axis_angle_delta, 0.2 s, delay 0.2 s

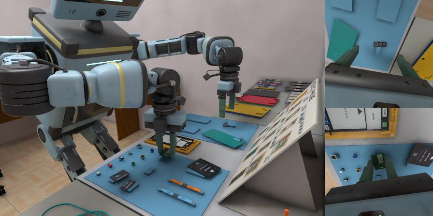R 530 -102 786, 0 0 -100, 98 20 0, 29. L 598 230 821, 0 0 -100, 0 100 0, 100. Base. Camera 854 -558 1098, -56 77 -31, 82 58 -5

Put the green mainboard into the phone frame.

right position: -0.8 8.1 0.0; rotation: -0.02 0.02 -1.00 9.4; gripper: 2.5
left position: 0.0 0.0 0.0; rotation: -0.26 -0.96 0.07 0.1
base: 0.0 0.0 0.0
